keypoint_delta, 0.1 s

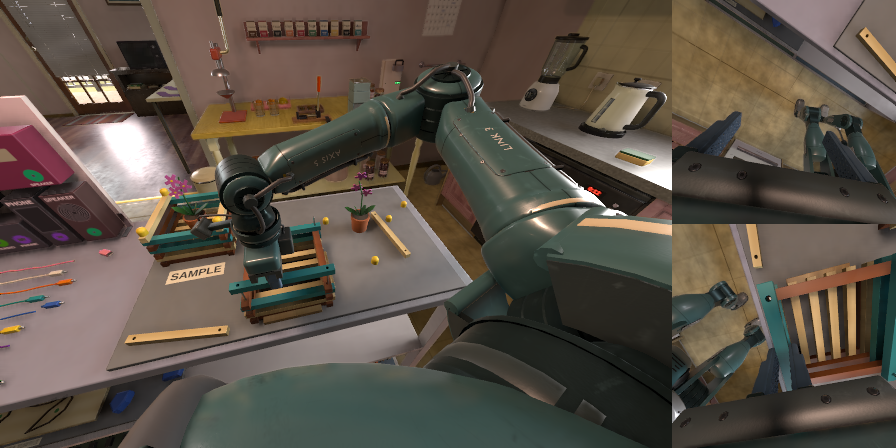R -115 366 243, 1 100 0, -23 0 97, 15. L -445 324 -41, 0 100 -1, 86 0 52, 110. Base. Head -31 43. Camera 514, 0 68 73, 100 0 0

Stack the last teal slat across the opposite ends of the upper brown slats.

R500509500497500514503500486 L500500500 B500500500 E499500
